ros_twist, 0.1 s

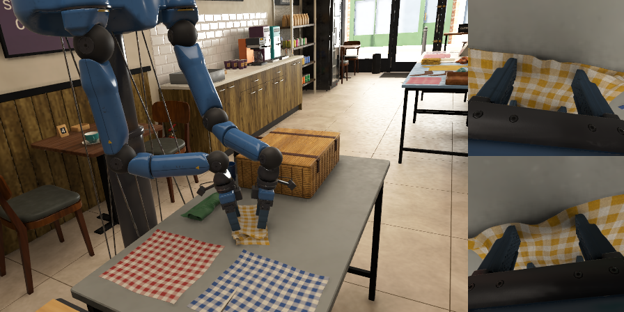R 418 -51 817, 17 9 -98, -49 87 0, 78. L 494 -7 818, -16 -10 -98, 49 -87 1, 77. Base. Camera 993 -974 1451, -49 80 -34, 87 49 -7

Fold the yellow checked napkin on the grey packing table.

right_twist: {linear: {x: 0.000, y: 0.000, z: 0.000}, angular: {x: 0.00, y: 0.00, z: 0.00}}
right_gripper: {position: 0.075}
left_twist: {linear: {x: 0.003, y: -0.002, z: -0.006}, angular: {x: 0.06, y: -0.06, z: 0.00}}
left_gripper: {position: 0.074}
cmd_vel: {linear: {x: 0.000, y: 0.000}, angular: {z: 0.00}}
